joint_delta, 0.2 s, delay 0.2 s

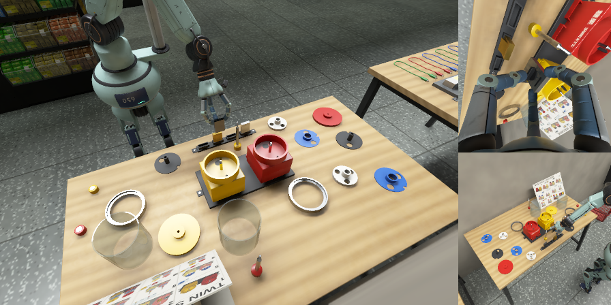R joints -38 33 109 -72 22 103, 484 296 157, 50 1 -87, 87 0 50, 36, tips 0 -23 144, 27 11 145, -25 10 145. Torso joints 291. Base. Camera 1110 98 718, -61 23 -76, 39 92 -3

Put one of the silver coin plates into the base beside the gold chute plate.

R580591382555464376485t500500500i490498497m510498497 B500500500
